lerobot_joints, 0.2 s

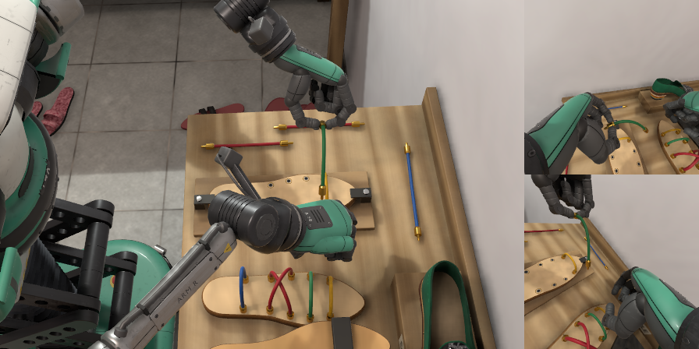R joints 142 49 -118 108 91 -53 37, 569 -127 1002, 5 1 -100, 92 40 5, 8, tips 17 31 106, 18 63 107, 6 44 74, -10 40 66, -21 39 59. L joints 114 50 -84 109 76 -57 85, 580 44 1044, 7 -61 -79, -99 -11 0, 1, tips 17 -35 106, 19 -56 108, 6 -45 65, -10 -41 58, -22 -41 52. Torso joints 169. Base. Camera 511 -521 1813, -3 54 -84, 100 0 -3
{"right_j1.pos": 142.3, "right_j2.pos": 49.0, "right_j3.pos": -117.9, "right_j4.pos": 107.8, "right_j5.pos": 91.5, "right_j6.pos": -52.5, "right_j7.pos": 36.7, "right_grip.pos": 8, "right_thumb_x.pos": 17.4, "right_thumb_y.pos": 30.9, "right_thumb_z.pos": 106.5, "right_index_x.pos": 17.7, "right_index_y.pos": 63.4, "right_index_z.pos": 107.5, "right_middle_x.pos": 6.5, "right_middle_y.pos": 44.0, "right_middle_z.pos": 74.1, "right_ring_x.pos": -10.2, "right_ring_y.pos": 40.2, "right_ring_z.pos": 66.5, "right_little_x.pos": -21.3, "right_little_y.pos": 39.5, "right_little_z.pos": 59.2, "left_j1.pos": 113.6, "left_j2.pos": 50.2, "left_j3.pos": -83.9, "left_j4.pos": 109.1, "left_j5.pos": 75.9, "left_j6.pos": -56.7, "left_j7.pos": 84.9, "left_grip.pos": 1, "left_thumb_x.pos": 17.3, "left_thumb_y.pos": -34.8, "left_thumb_z.pos": 105.9, "left_index_x.pos": 19.0, "left_index_y.pos": -56.0, "left_index_z.pos": 108.1, "left_middle_x.pos": 6.1, "left_middle_y.pos": -44.6, "left_middle_z.pos": 64.5, "left_ring_x.pos": -10.3, "left_ring_y.pos": -41.4, "left_ring_z.pos": 57.8, "left_little_x.pos": -21.6, "left_little_y.pos": -41.5, "left_little_z.pos": 52.1, "t1.pos": 168.8, "forward.pos": 0.0, "left.pos": 0.0, "turn_left.pos": 0.0}

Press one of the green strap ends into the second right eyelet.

{"right_j1.pos": 143.0, "right_j2.pos": 43.9, "right_j3.pos": -118.8, "right_j4.pos": 110.5, "right_j5.pos": 83.7, "right_j6.pos": -53.5, "right_j7.pos": 53.3, "right_grip.pos": 8, "right_thumb_x.pos": 17.6, "right_thumb_y.pos": 30.3, "right_thumb_z.pos": 106.3, "right_index_x.pos": 17.6, "right_index_y.pos": 63.8, "right_index_z.pos": 108.3, "right_middle_x.pos": 6.5, "right_middle_y.pos": 44.0, "right_middle_z.pos": 74.2, "right_ring_x.pos": -10.3, "right_ring_y.pos": 40.2, "right_ring_z.pos": 66.4, "right_little_x.pos": -21.7, "right_little_y.pos": 39.5, "right_little_z.pos": 58.5, "left_j1.pos": 108.9, "left_j2.pos": 56.3, "left_j3.pos": -83.2, "left_j4.pos": 117.2, "left_j5.pos": 73.3, "left_j6.pos": -48.9, "left_j7.pos": 89.5, "left_grip.pos": 0, "left_thumb_x.pos": 17.7, "left_thumb_y.pos": -38.4, "left_thumb_z.pos": 104.2, "left_index_x.pos": 19.1, "left_index_y.pos": -52.0, "left_index_z.pos": 105.1, "left_middle_x.pos": 6.1, "left_middle_y.pos": -44.6, "left_middle_z.pos": 64.5, "left_ring_x.pos": -10.3, "left_ring_y.pos": -42.4, "left_ring_z.pos": 56.8, "left_little_x.pos": -20.6, "left_little_y.pos": -40.7, "left_little_z.pos": 52.7, "t1.pos": 169.0, "forward.pos": 0.0, "left.pos": -0.3, "turn_left.pos": 0.0}
